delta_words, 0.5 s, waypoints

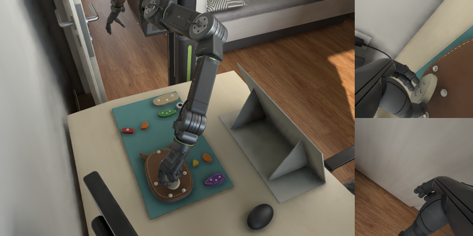R -384 883 1570, 27 96 8, -90 28 -34, 81, tips 13 -10 103, 18 89 104, 3 90 105, -11 90 102, -24 88 86. L -12 750 424, 16 97 -19, 78 0 62, 31, tips 12 -17 104, 20 -64 106, 5 -58 104, -8 -35 49, -18 -34 44. Base. Camera 1571, 0 74 67, 100 0 0

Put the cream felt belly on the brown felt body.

R right 0 tipaway 0 L left 4 up 7 away 18 tipaway 1 cw 24 close 13t501500500i500505500m500500500r500500503l500500501 B500500500
